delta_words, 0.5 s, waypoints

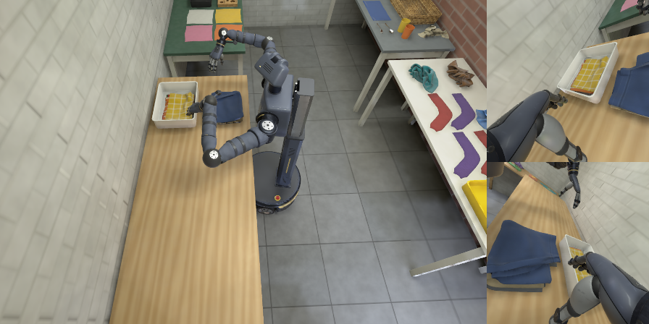R -188 1212 1548, -6 99 -13, -46 -14 -88, 96, tips 15 -12 123, 21 105 124, 4 107 125, -12 107 121, -27 102 103. L -267 1171 1055, -4 100 3, 84 5 -54, 96, tips 15 12 123, 21 -105 124, 4 -106 125, -12 -107 122, -28 -105 102. Base. Camera 1423, -1 85 53, 100 1 0

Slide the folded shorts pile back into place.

done
